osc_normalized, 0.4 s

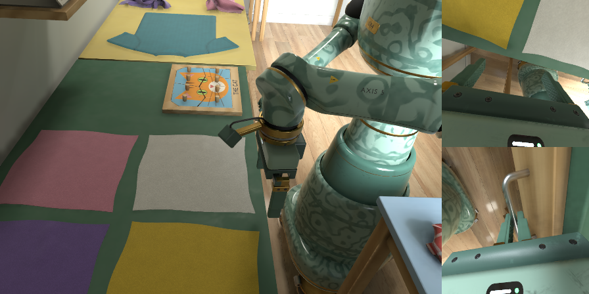R 354 -47 681, 35 -2 -94, 94 -5 35, 10. L 438 351 863, -1 0 -100, 0 -100 0, 110. Base. Camera 577 760 1307, -9 -76 -65, -100 7 5

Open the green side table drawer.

[-0.062, 0.003, 0.000, 0.005, 0.005, -0.007, 0.86, 0.000, 0.000, 0.000, 0.000, 0.000, 0.000, -1.00, 0.000, 0.000, 0.000]
